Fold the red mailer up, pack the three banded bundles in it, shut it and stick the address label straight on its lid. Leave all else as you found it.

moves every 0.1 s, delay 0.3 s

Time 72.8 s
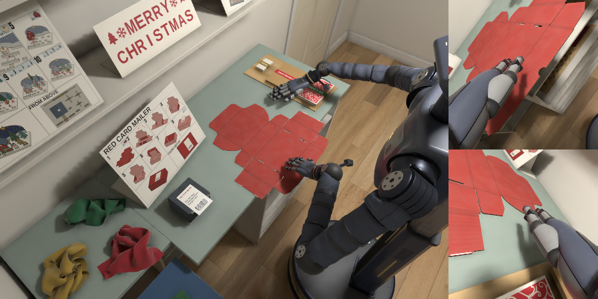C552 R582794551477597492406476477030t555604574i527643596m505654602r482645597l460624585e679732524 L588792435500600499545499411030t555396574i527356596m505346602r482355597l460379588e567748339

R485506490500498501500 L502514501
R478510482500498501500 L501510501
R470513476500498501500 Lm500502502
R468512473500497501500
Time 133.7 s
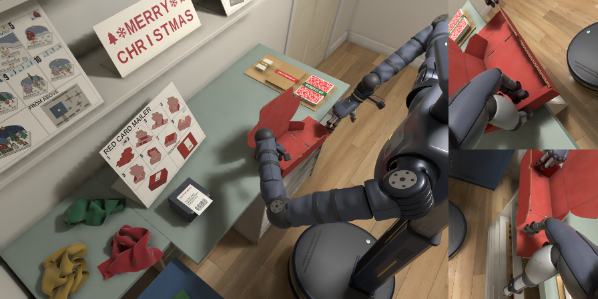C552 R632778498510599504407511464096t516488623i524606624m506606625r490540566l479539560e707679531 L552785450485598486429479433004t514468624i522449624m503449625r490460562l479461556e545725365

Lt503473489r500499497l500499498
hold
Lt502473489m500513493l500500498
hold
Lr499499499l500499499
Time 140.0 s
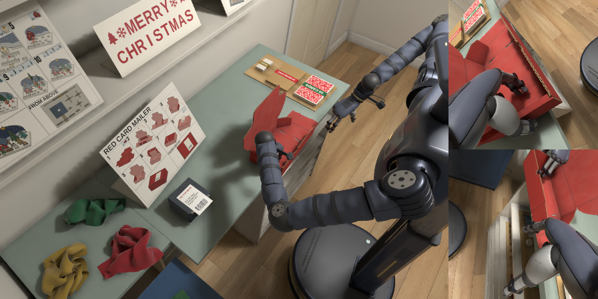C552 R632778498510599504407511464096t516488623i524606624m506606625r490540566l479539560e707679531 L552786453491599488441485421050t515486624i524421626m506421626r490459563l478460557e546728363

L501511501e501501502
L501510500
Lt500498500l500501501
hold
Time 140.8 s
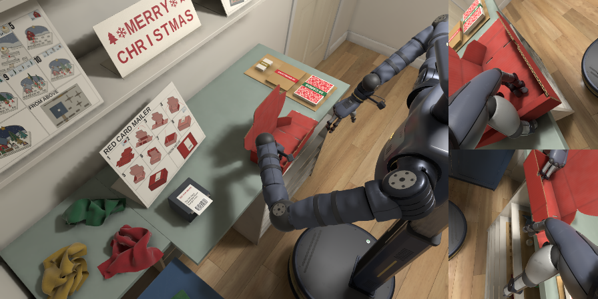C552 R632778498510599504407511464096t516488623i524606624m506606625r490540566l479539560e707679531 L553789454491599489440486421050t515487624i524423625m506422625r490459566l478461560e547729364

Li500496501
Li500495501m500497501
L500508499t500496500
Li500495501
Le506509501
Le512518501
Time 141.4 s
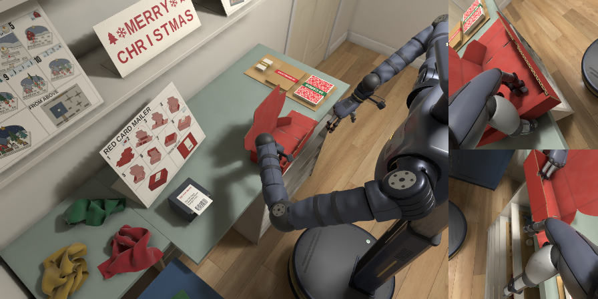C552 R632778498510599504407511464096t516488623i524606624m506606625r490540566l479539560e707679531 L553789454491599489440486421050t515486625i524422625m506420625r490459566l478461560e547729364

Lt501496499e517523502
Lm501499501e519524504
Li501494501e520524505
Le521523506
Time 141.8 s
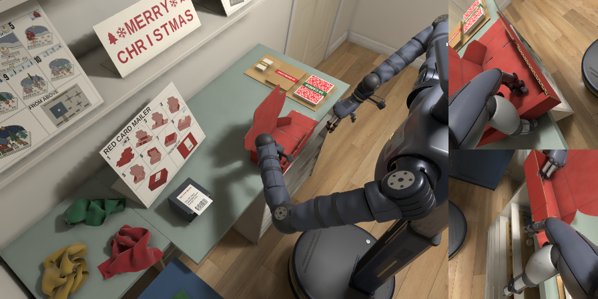C552 R632778498510599504407511464096t516488623i524606624m506606625r490540566l479539560e707679531 L553789454492599489440487421050t515486625i524422625m506420625r490459566l478461560e549732364

Le520520507
Lt500496500i500493501
hold
Li500492501m500499501
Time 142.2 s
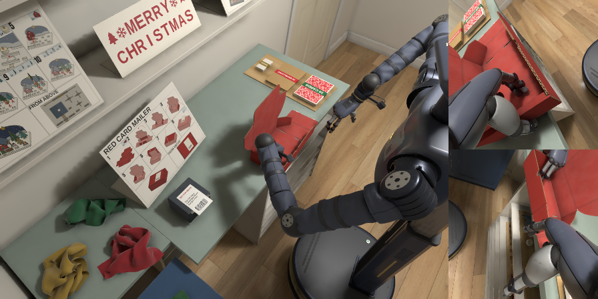C552 R632778498510599504407511464096t516488623i524606624m506606625r490540566l479539560e707679531 L553789454492599490440487421049t516486624i524422625m507421625r490459566l478461560e557741366

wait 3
R499501501 Lt499496500i500491500
R499501500 L500509498 B500500498
R499501500500499500500 L500509496497499501500 B501500496
R499500499 L501509495i500491500m500499500 B502500493
R498500499500499500500 L501509495498499501500i500490500 B503500490
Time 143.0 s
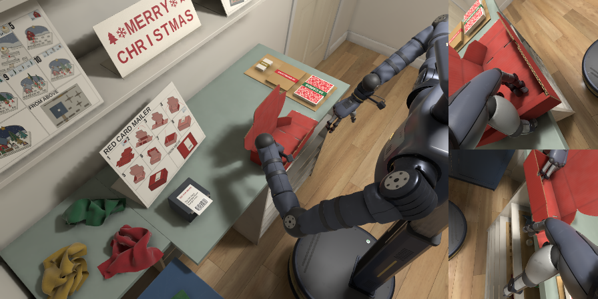C552 R632778498510599504407511464096t516488623i524606624m506606625r490540566l479539560e707679531 L553789454492599490440487421049t515486624i524422626m507421626r490459566l478461560e560744366

R497501499500499500500 L502508494498499501500t500496499 B504500487
R497501498500498500500 L501508492497498501500 B504500485
R496501497500498500500 L500508490497497501500 B504500483
R495501496500497500500 L500508488498497501500m500499501 B505500482
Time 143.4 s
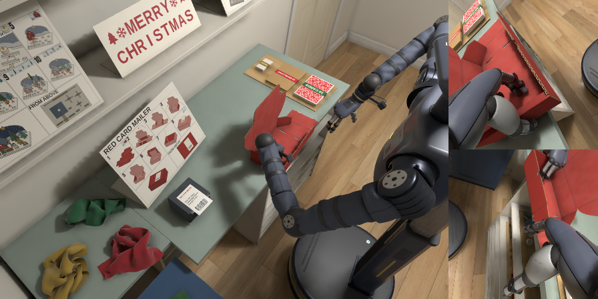C552 R633778498510599504407511464096t516488623i524606624m506606625r490540566l479539560e708680530 L553789454491599490440487421049t515486625i524422625m506421625r490459566l478461560e558744367

R493500495500497500500 L500508486498497501500i501489500 B506500481
R491500495500497500500 L499508484498497501500 B506500479
R491500495499496500500 L498508482498496501500t499496500 B506500478
R492501494499496500500 L498508481498496501500 B506500477
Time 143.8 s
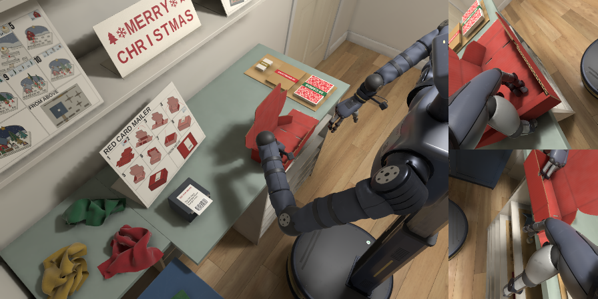C552 R634778499510599504407511466096t516488623i524606624m506606625r490540566l479539560e713683529 L554789456491599489439486422049t515486624i523422625m506421625r490459566l478461560e555745368

R491501494500496500500 L498508480498496501500 B507500477
R490500493500496500500 L498508480497496501500i501491501 B507500476
R489500494500495500500 L497508480497495501500 B507500476
R489501494500495500500 L497508480498495501500 B506500477
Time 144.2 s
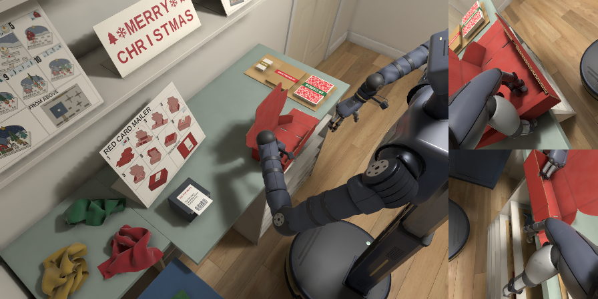C552 R635778499510599504406510467096t516488623i524606624m506606625r490540566l479539560e719689526 L555789457491599490438486423050t515486624i524420625m506421625r490459566l478461560e551745368

R489501494500496500500 L497508480498496501500e504503480 B506500478
R489500494500496500500 L497509480498496501500 B506500479
R489500495500495500500 L497509481497495501500i501491501 B506500480
R489500495500496500500 L496508481497496501500t498496500 B505500481
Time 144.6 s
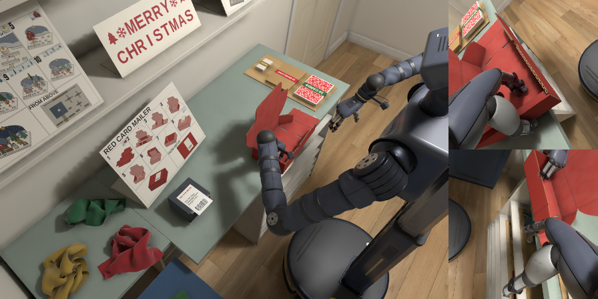C552 R635778499510599504406511467096t516488623i524606624m506606625r490540566l479539560e725698522 L555789457491599490438486423050t515486624i524420625m506421625r490459566l478461560e546745368

R490501495500496500500 L496509482497496501500i501492501 B505500483
R491501496500496500500 L496509483498496501500 B504500486
R491501496499497499500 L496509484498497502500 B504500488
R491500497500497499500 L496509486497497502500t499498500i501494500 B503500490
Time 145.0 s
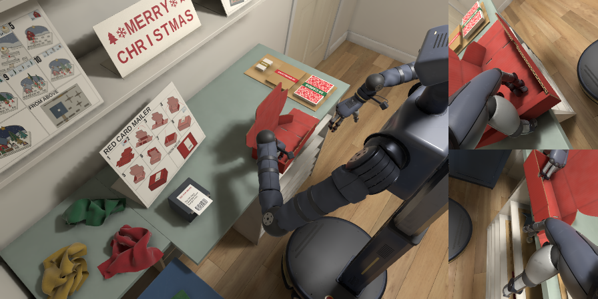C552 R635778499510599504406511467096t516488623i524606624m506606625r490540566l479539560e727707519 L555789457491599490438487423050t515485624i524420626m506420626r490459566l478461560e543745367

R492500498500497500500 L496509488t500499500 B502500492
R494500499 L497509489497498501500t501502500i500497500m500501499 B501500495
R495500499500499500500 L497509490497498502500t501503500i500499500
R495500499 L497509491i500501500
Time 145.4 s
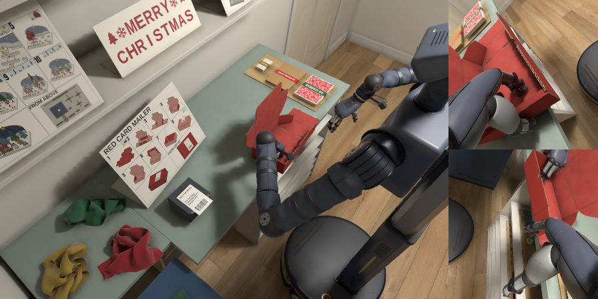C552 R634778499510599504407511465096t516488623i524606624m506606625r490540566l479539560e727714517 L554789457492599490439487422049t514483624i524417626m506420626r490459566l478461560e540743366

R495500499500499500500 L497509492497499502500i501503500
Li501506500
Li501509501
R499500500 L498509495i501511501
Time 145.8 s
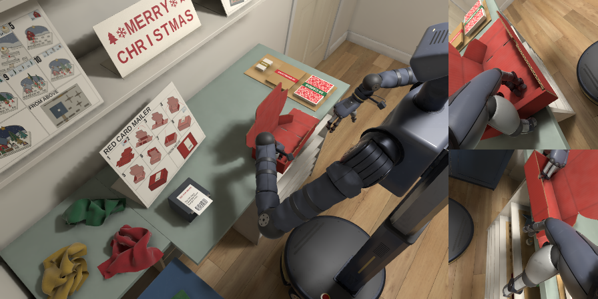C552 R632778498510599504407511464096t516488623i524606624m506606625r490540566l479539560e726716517 L554789455492599490440487421053t515485624i523412625m506421625r490459566l478461560e539743364

Li501513501
Li501514500
Li500516500
Li499514499
L499500500500500500500i499511499
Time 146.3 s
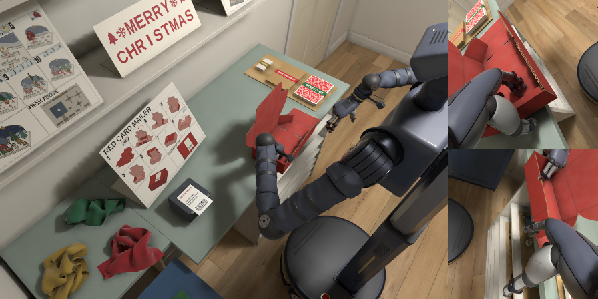C552 R631778498510599504408511463096t516488623i524606624m506606625r490540566l479539560e726717517 L554789455492599490441488420054t515485624i524412625m506421625r490459566l478461560e539743363

hold
Li500498500
R495502499500499500500 Li500493501
R481509495500495500500 Li500492501
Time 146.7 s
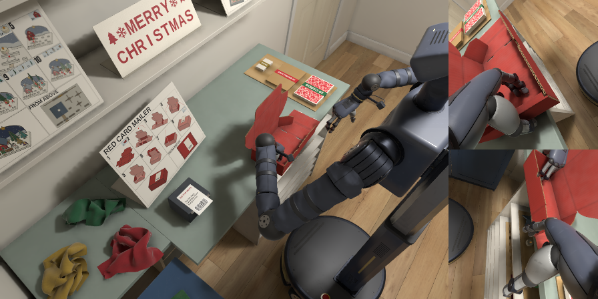C552 R631778498510599504408511463096t516488623i524606624m506606625r490540566l479539560e726717517 L554789454493599490441488420046t515485624i524427625m506421625r490459566l478461560e540743363

R467515495500492500500
R460513505500492500500
R460508514500493500500
R461503516500490500500
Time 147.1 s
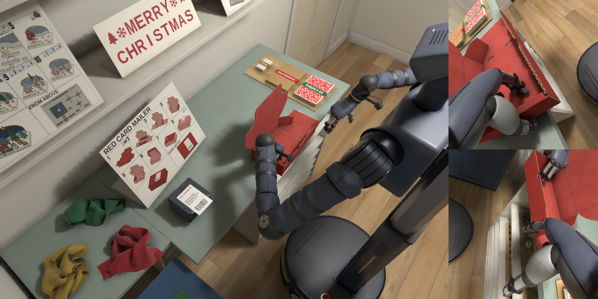C552 R628780497510599504409511460096t516488623i524606624m506606625r490540566l479539560e722722517 L554789455492599490441488420048t515485624i524423625m506421625r490459566l478461560e540743363

R462501513500486500500
R464501506500482500500
R467501498500481501500
R468501489500482501500
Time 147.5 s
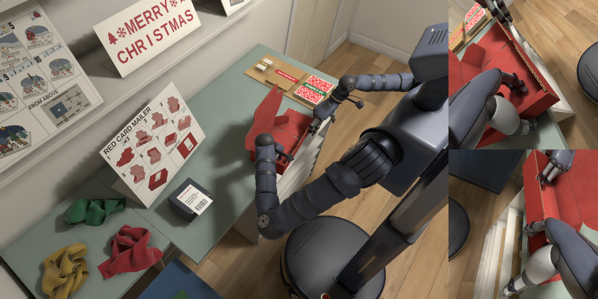C552 R611783502509599506415511449096t516488623i524606624m507606625r490540566l479539560e704735518 L553789455492599490441487420049t515485624i524421626m506421625r490459566l478461560e539743363

R472501483500483500500
R480501481500487500500
R488501481500491500500
R492501482500494500500
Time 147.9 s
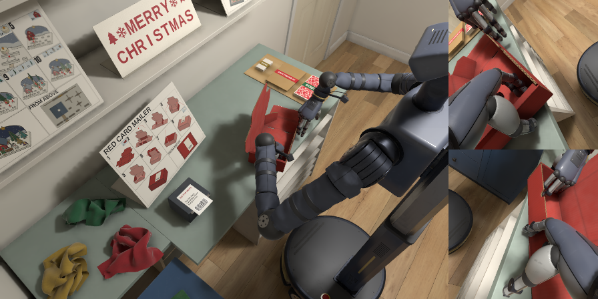C552 R596784502507599507432510428096t516488623i524606624m506606625r490540566l479539560e685738520 L553789455492599490441487420049t515485624i524421626m506421625r490459566l478461560e539743363

R495500484500496500500 Li500499500
R497500491
R501499503
R509498521500504500500
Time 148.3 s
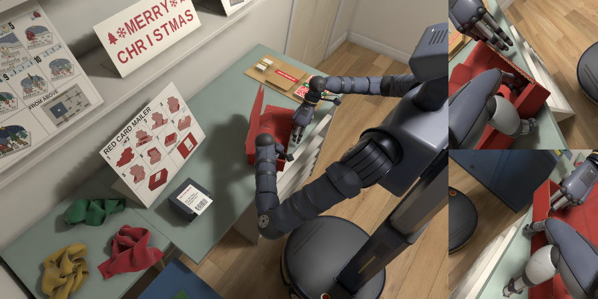C552 R589784494506599509444511418096t516488623i524606624m506606625r490540566l479539560e675740519 L553789455492599490441487420049t515485624i524421626m506421625r490459566l478461560e539743363

R517497536500507500500
R520496542500505500500
R516495542
R506495539
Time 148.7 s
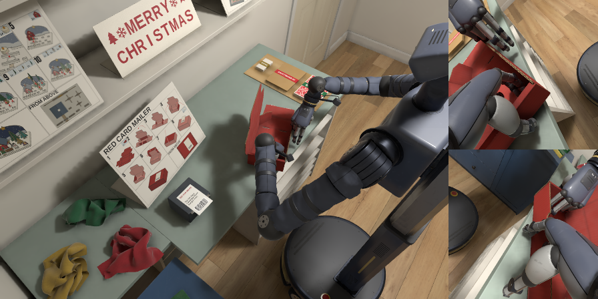C552 R590784495506599509444511418096t516488623i524606624m506606625r490540566l479539560e675740520 L553789455493599490441488420049t515485624i524421626m506421625r490459566l478461560e539743363

R495498534500500500500
R480501528
R471504518
R473504502
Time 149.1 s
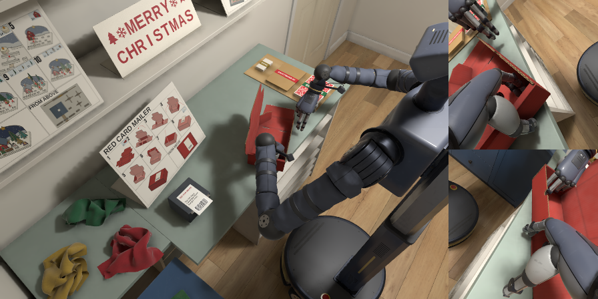C552 R596782513507599508440510421096t516488623i524606624m506606625r490540566l479539560e682735523 L554789455492599490441487420049t515485624i524420626m506421625r490459566l478461560e539743363

R480502487 Li500501500
R484501479
R485501477
R485501476
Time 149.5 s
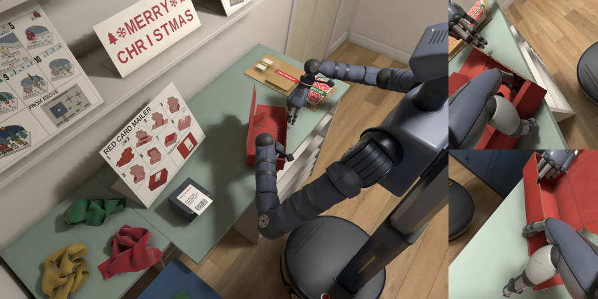C552 R586783520507599508440510421096t516488623i524606624m507606625r490540566l479539560e672734524 L553789455492599490441487420050t515485624i524420626m506421625r490459566l478461560e540743363

R490500484500501501500
R508496505498503502500 Li500499500
R525493523497505503500m499501500
R534493528496507503500m500501500
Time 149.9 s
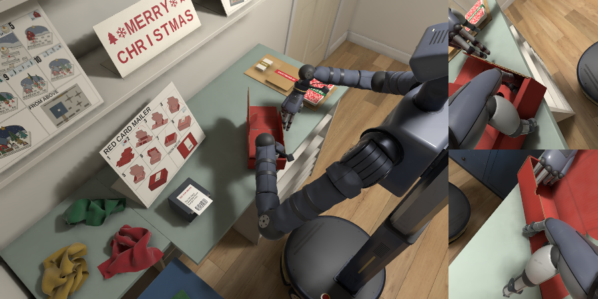C552 R579784511507599508440511421096t516488623i524606624m507606625r490540566l479539560e666737521 L553789455492599490441487420049t515485624i524421626m506421625r490459566l478461560e540743363

R535495520496509503500
R536498506497512503500
R537501494498515502500
R539502488499517502500 Lt499500500
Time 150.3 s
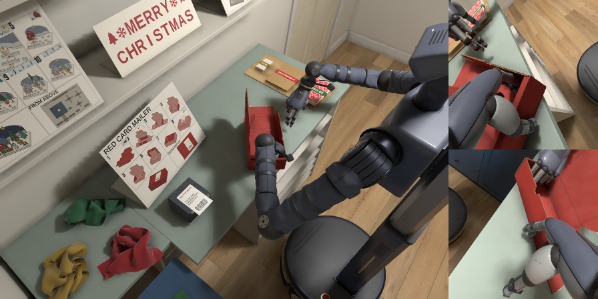C552 R587781517503600504434505425096t516488623i524606624m506606625r490540566l479539560e676736523 L553789455492599490441488420050t515486624i523421626m506421625r490459566l478461560e540743363

R540503486499518502500 Li501500500
R540503486498518502500
R539503486498518502500
R539503485499518502500
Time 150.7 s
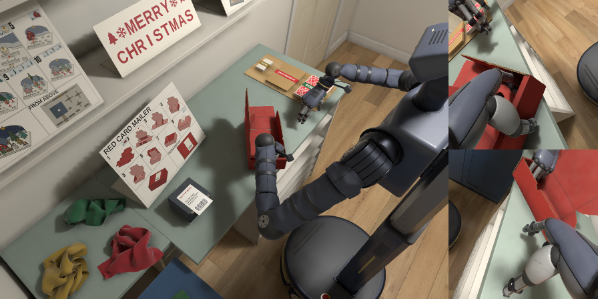C552 R603781516500600501420501440096t516488623i524606624m506607625r490540566l479539560e698735521 L553789455493599490441488420050t515485624i524420626m506421625r490459566l478461560e540743363

R539503485499518502500
R540503486499518503500 Li500501500
R534502487499515502500 Li499501499
R519501491499508501500
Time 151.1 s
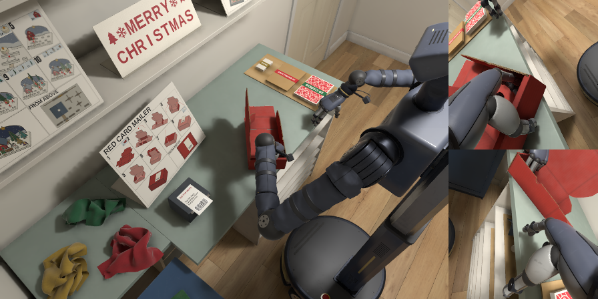C552 R620782510497600500407497465096t516488623i524606624m506607625r490540566l479539560e721725515 L553789455493599490441488420050t515486624i524420626m506421625r490459566l478461560e539743363

hold
Li500499501
hold
Rt501501500i500501500 L500500500
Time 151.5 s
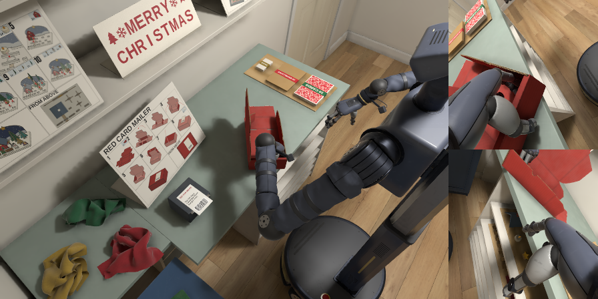C552 R633783504493600499401493485096t516488623i524606624m506607625r490540566l479539560e735710512 L554789455492599490441487420049t515486624i524422625m506421625r490459566l478461560e540743363

Rt522511502i500508496m500505499r500499503
Rt550543495i501521488m499514497r499501521l500500509
Rt558573477i502531480m499529491r495532551l494513534
Rt533591458i503532475m498538481r492585542l484550543
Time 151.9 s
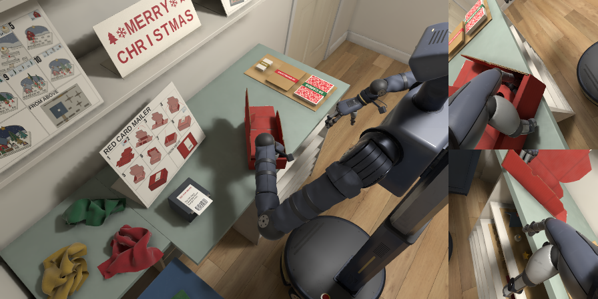C552 R633783504493600499401493485096t516488623i524606624m506607625r490540566l479539560e735710512 L553789455492599490441488420050t515486624i523421626m506421625r490459566l478461560e539743363

Rt495579456i502523480m499527484r493602509l480576522
Ri501509490m499515488l483568496
Rm499508492l496540481 Li500499499
Rt489507497i500501499r500508492
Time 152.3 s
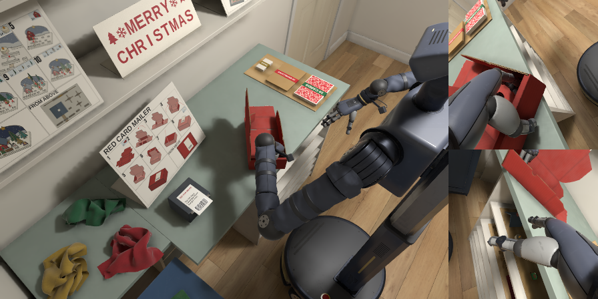C552 R633783504493600499401493485065t579554604i526634608m505635617r486568617l475550593e735710512 L553789455492599490441488420050t515486624i524421626m506421625r490459566l478461560e539743363

R500498499500498499500i500501499m500503497l501506494 L500498500500499500500
R499493495501493495500 L500492500500498500500
R497489492503488490500l500502498 L499488500500495500500i500500501
R496488490503485489500t500501499 L498491500500489500500
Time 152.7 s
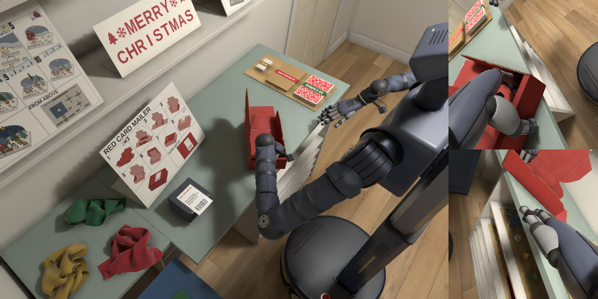C552 R633783504493600499401493485031t559602576i527643598m504653603r482643599l460620588e735710512 L553789455492599490441488420050t515486624i524421625m506421625r490459566l478461560e540743363

R496489491502486490500 L497496500499485500500
R498493495502492494500 L498498500499484500500
L498498500499484500500
Rt501500500 L499498500499483500500
